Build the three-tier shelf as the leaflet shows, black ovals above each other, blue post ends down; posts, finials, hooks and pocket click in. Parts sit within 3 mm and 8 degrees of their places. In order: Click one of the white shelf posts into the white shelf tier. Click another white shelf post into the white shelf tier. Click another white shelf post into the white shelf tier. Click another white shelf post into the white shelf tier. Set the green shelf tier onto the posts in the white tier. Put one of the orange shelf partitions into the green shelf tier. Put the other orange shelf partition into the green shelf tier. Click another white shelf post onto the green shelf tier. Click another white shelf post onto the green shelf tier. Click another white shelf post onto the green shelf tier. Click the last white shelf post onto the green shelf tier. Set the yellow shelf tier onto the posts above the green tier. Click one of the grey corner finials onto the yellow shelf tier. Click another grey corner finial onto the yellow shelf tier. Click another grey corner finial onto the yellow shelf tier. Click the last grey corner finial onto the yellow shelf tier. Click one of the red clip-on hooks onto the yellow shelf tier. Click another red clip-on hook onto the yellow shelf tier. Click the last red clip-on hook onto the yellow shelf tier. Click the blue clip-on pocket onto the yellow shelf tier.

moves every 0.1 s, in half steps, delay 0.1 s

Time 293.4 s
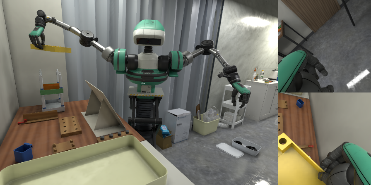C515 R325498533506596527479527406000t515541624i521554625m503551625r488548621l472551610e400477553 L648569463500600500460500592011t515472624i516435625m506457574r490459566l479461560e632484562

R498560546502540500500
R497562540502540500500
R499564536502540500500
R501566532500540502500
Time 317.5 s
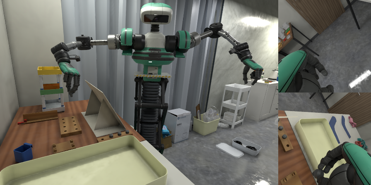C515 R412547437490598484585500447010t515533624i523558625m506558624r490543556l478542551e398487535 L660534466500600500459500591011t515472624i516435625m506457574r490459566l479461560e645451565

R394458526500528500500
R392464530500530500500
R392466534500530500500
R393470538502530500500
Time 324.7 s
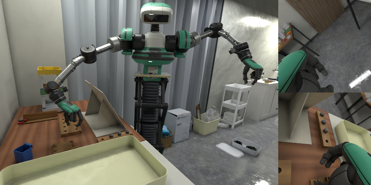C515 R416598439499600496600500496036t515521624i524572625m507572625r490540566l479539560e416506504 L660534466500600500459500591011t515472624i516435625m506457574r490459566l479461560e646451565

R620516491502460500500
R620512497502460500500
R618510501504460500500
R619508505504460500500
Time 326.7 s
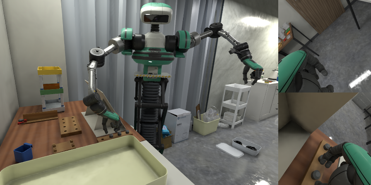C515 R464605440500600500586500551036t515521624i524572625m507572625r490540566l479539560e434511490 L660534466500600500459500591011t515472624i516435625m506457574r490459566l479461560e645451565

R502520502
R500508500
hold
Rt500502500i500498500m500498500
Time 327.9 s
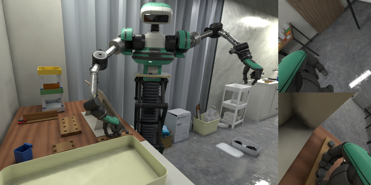C515 R464611440500600500586500551021t515528624i524564625m507564625r490540566l479539560e438514490 L660534466500600500459500591011t515472624i516435625m506457574r490459566l479461560e646451565

Rt500504500i500496500m500496500
Rt499500500i499500500m499500500
Rt500507498i499498499m499498499r500500499l500500499
Rt501513496i499495498m499495497r500500497l500500497
Rt502517494i499492497m500492496l501500497
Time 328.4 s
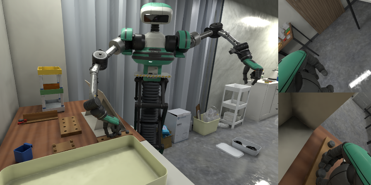C515 R464611440500600500586500551017t515530624i523562625m506562625r490540566l479539560e438514490 L660534466500600500459500591011t515472624i516435625m506457574r490459566l479461560e646451565

Rt502515495r500500497
Rt501515495i499492497m500492497r500500497l501501497
Ri499492498
Rr500500497
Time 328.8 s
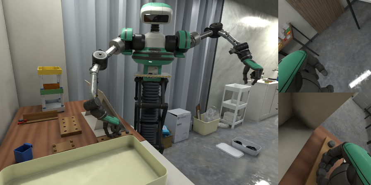C515 R464611440500600500586500551014t515532624i523561625m506561624r490540563l479539557e438514490 L660534466500600500459500591011t515472624i516435625m506457574r490459566l479461560e646451565

Rr500501497l500500498
hold
R498488500r500501497l500500498
R496470500500498500500
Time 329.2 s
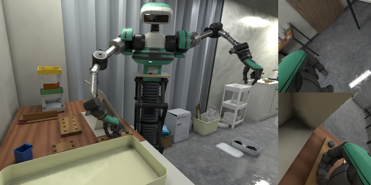C515 R464611440500600500586500551014t515532624i524561625m506561625r490540559l479540554e438514490 L660534466500600500459500591011t515472624i516435625m506457574r490459566l479461560e646451565

R480458501500492500500
R456460503500482500500r499501499l500501499
R428464507500472500500
R409462511500466500500
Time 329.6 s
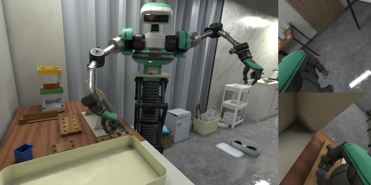C515 R460605441500600500583500556014t515532624i524561625m506561625r490541557l479540552e433510491 L660534466500600500459500591011t515472624i516435625m506457574r490459566l479461560e646451565

R397460514502462502500r500502499l500501499
R393460516502460502500
R393460520502460502500
R391458522502462502500
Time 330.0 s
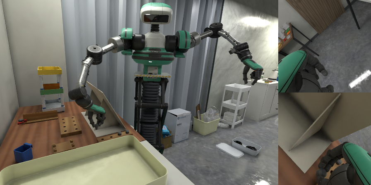C515 R443598443500600499569500573014t515532624i524561625m506561625r490543556l478541551e429506492 L660534466500600500459500591011t515472624i516435625m506457574r490459566l479461560e646451565

R393458524502462502500
R394458526502462500500
R394460528502464500500
R394458530500464502500e471468514
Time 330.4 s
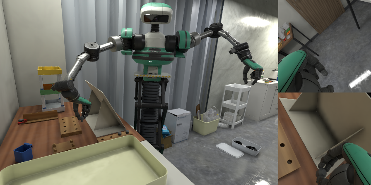C515 R422590447500600500547500588014t515532624i524561625m506561625r490543556l478542551e424501494 L660534466500600500459500591011t515472624i516435625m506457574r490459566l479461560e646451565

R396458532500464502500
R398456534500466502500
R399458538502466502500
R399456540502466502500
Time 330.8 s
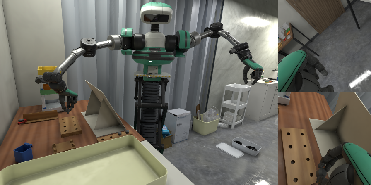C515 R401582453501600499523500597014t515532624i524561625m506561625r490543556l478542551e417495498 L660534466500600500459500591011t515472624i516435625m506457574r490459566l479461560e646451565

R401456541502468502500
R401456543500468502500
R403456545500468500500
R403454549500470500500
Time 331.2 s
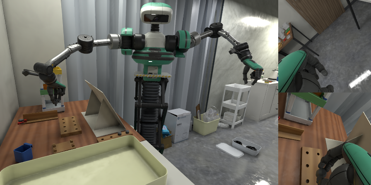C515 R378572462500600500497500600014t515532624i524561625m506561625r490543556l478542551e410489506 L660534466500600500459500591011t515472624i516435625m506457574r490459566l479461560e646451565

R408454551502472502500
R410454553502472502500
R410454555500472502500
R410454559500472502500
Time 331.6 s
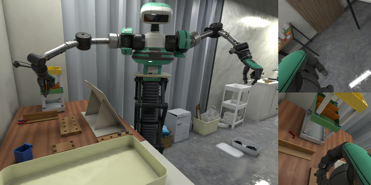C515 R359562472501600500477500597014t515532624i524561625m506561625r490543556l478542551e404485515 L660534466500600500459500591011t515472624i516435625m506457574r490459566l479461560e646451565

R414454563500472502500
R417454564500474502500
R419454568500474502500
R421454570502474500500
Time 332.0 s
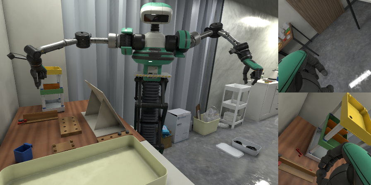C515 R341553484500600500458501591014t515532624i524561625m506561625r490543556l478542551e400482527 L660534466500600500459500591011t515472624i516435625m506457574r490459566l479461560e646451565

R425454572502476500500
R427452576500476502500
R430454579500476502500
R434454583500478502500
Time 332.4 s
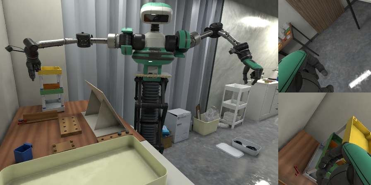C515 R325543498501600500443500582014t515532624i524561625m506561625r490543556l478542551e397482539 L660534466500600500459500591011t515472624i516435625m506457574r490459566l479461560e646451565

R438454585500478502500e500516552
R442456589500480502500t502515496i498491497e502518552
R447458592500480500500e504514548
R449458594500480500500e505508542
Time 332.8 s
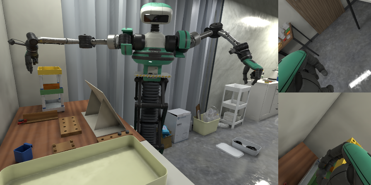C515 R312534515501600500431500572014t515532624i524561625m506561625r490543556l478542551e397485550 L660534466500600500459500591011t515472624i516435625m506457574r490459566l479461560e646451565

R453460598500480502500e505510542
R459462601500482502500e507508542
R468466605500482502500e505508542
R474470606500482502500e507500546
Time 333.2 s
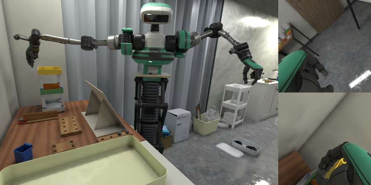C515 R303526532501600500422501563014t515531624i523560625m506561625r490543556l478542551e398486558 L660534466500600500459500591011t515472624i516435625m506457574r490459566l479461560e646451565

R480480608500484502500e510494549
R486492607500484502500e512496551
R493508589500486500500e515508543
R498524560500490500500
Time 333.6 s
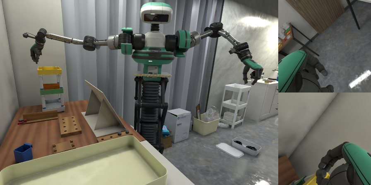C515 R298521557500600500414501552014t515531624i523560625m506561625r490543556l478542551e400486567 L660534466500600500459500591011t515472624i516435625m506457574r490459566l479461560e646450565

R500526530
R501514508500498502500
hold
hold
